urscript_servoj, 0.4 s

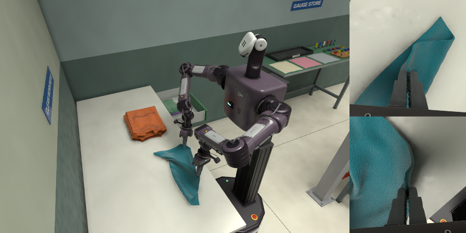R joints 64 70 -104 125 -44 -30 0, 341 -206 873, 20 17 -96, -74 -62 -26, 4. L joints 84 21 -113 113 -76 -28 114, 384 79 911, 24 10 -97, 90 36 26, 3. Torso joints 826. Base. Camera 796 776 1921, -30 -74 -60, -92 39 -3
servoj([1.1158, 1.2143, -1.8208, 2.1768, -0.7602, -0.5233, 0.0052]) # right
rq_move(246) # right
servoj([1.4696, 0.3694, -1.9666, 1.9640, -1.3178, -0.4912, 1.9907]) # left
rq_move(248) # left
set_torso([0.826])
set_base([0.000, 0.000, 0.0000])

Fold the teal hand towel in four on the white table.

servoj([1.1033, 1.2191, -1.8292, 2.1754, -0.7382, -0.5276, -0.0207]) # right
rq_move(248) # right
servoj([1.5452, 0.4866, -1.9268, 1.8929, -1.2963, -0.3868, 1.7441]) # left
rq_move(251) # left
